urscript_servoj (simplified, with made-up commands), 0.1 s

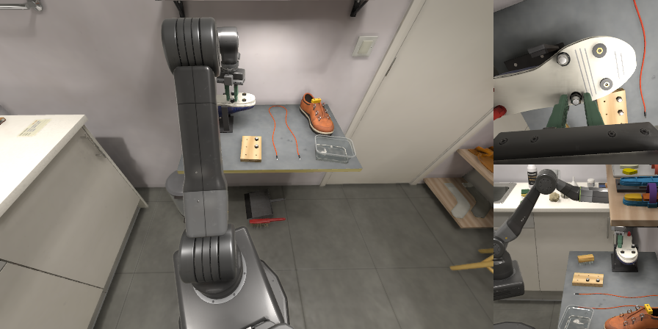R joints 17 48 48 0 85 15, 653 -250 171, 0 0 -100, -53 -85 0, 25. Torso joints 409. Camera -95 -29 608, 61 -24 -75, -36 -93 0
servoj([0.2976, 0.8294, 0.8291, -0.0005, 1.4779, 0.2638])
rq_move(198)
set_torso([0.409])

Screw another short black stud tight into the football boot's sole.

servoj([0.2992, 0.8313, 0.8250, 0.0015, 1.4814, -0.2080])
